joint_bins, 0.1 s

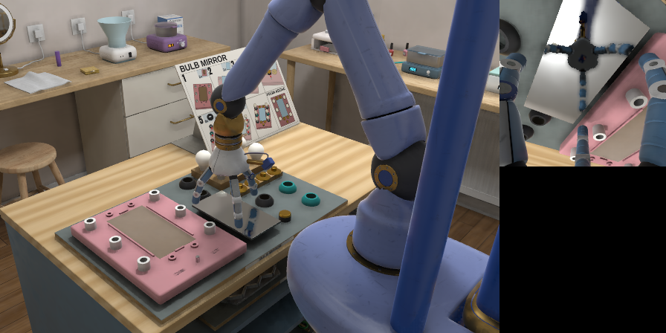R joints 6 29 15 120 -12 34 -72, 425 45 69, 0 0 -100, 0 100 0, 142, tips 0 -82 147, 71 41 147, -71 41 147. Torso joints 572. Base. Camera -315 753 696, 61 -64 -46, -72 -69 1

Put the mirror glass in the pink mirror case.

126 131 127 130 126 123 130 255 128 128 128 128 128 128 128 128 128 128 128 128 128
